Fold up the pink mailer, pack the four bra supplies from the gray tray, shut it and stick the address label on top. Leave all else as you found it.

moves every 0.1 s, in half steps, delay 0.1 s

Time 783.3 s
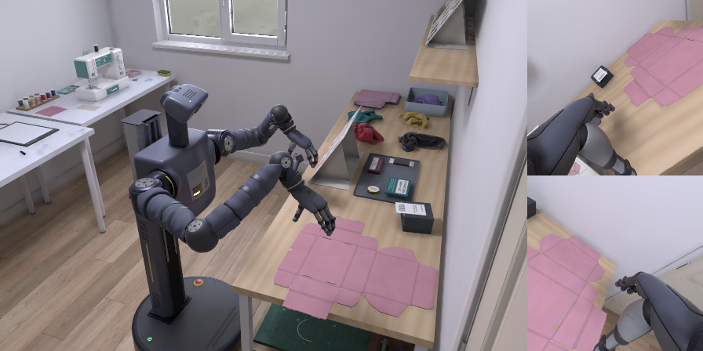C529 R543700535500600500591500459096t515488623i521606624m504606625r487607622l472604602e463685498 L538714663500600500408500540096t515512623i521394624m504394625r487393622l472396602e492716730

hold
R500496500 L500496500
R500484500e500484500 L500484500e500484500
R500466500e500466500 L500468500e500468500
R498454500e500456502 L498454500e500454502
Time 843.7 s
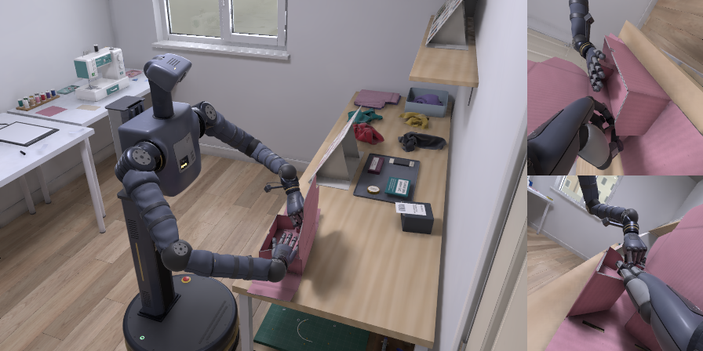C529 R518766566502588548529454584028t553605574i527644597m505653602r483644597l460623585e442710506 L539758610545588486516507598000t519457607i519444608m507454562r490457556l478458551e487720709

L502510502t502494496i500504498
L504508502502498502500t500501500i500499500m500500501
Rt505497501 L506506503502496502500t500502500i500498500
Rt506497501 L506504503500496502500t500503500i500497500
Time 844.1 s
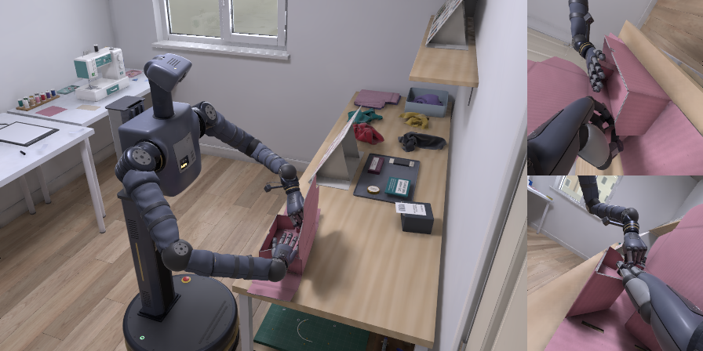C529 R518766566501588547529454584028t552605574i527644597m505653602r483644597l460623585e442710506 L539758610545588487516507599000t519458607i519443608m507454562r490457556l478458551e487720709

Rt506497501 L506502503500496502500t500504500i500496500
Rt505498501 L508500499t500512500i499491500m500502504r500501502l500501501
L508498497500496500500t498518500i498484499m500503508r500502506l501502505
Rt505497501 L506496499t498516499i498488499m500504509r500501505l500501504
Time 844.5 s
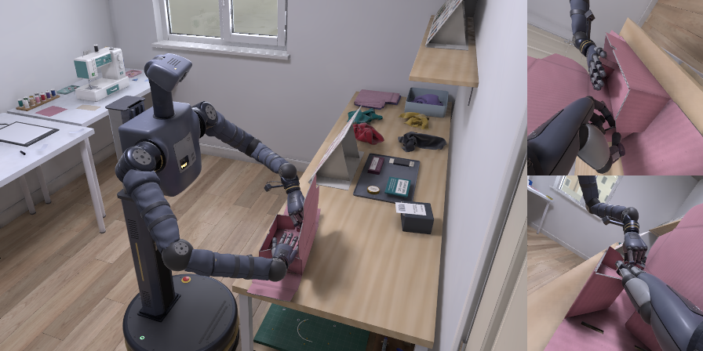C529 R518766566501588547529455584029t555604574i527644597m505653602r483644597l460623585e442710506 L540758611545589488513507599011t519470607i518433608m507456565r490458558l478459552e487720709

Rt505497501 L505470506t498510500m499500509r500501503l501502504
L507432511502500504500t499505500m499500508r500500502l501502503
Rt507497502 L508430537509504509500m500499505l501501503
Rt506497502 L512456569516508514500m500500501r500500502
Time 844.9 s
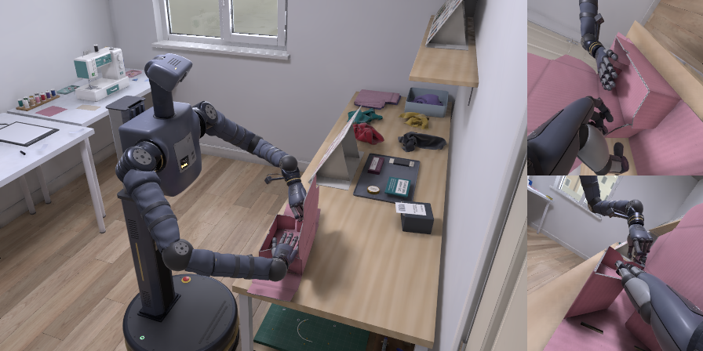C529 R518766567501588547529455584029t556604574i527644597m505653602r483644597l460623585e442710506 L541746616542590491513504599024t517480607i517426607m506457575r490459562l479462557e490714712

L516476589518510516500r500500502
L519486596518510518500l500500502
Rt502498501 L519490596518508518500r500500502
Rt504498501 L519492594520506514500
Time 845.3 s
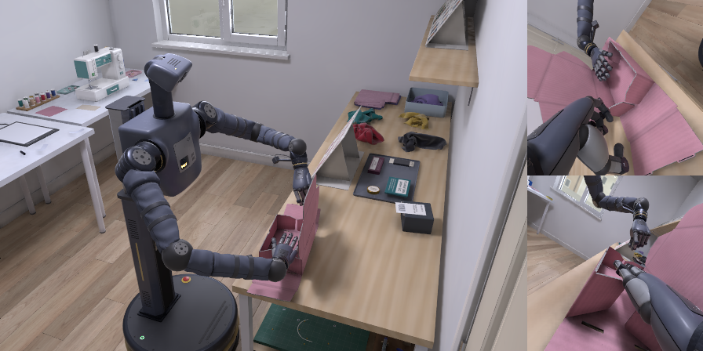C529 R518766566501588547529455584030t557603575i527644597m505653602r483644597l460623585e442710506 L543742635532595499520495598024t517481607i517426607m506457575r490459564l479461559e490706720

Rt503498501 L517498595523504509500r500501501
L519500594525502507500r500501501
L519502594525500505500
L519502592525500503500
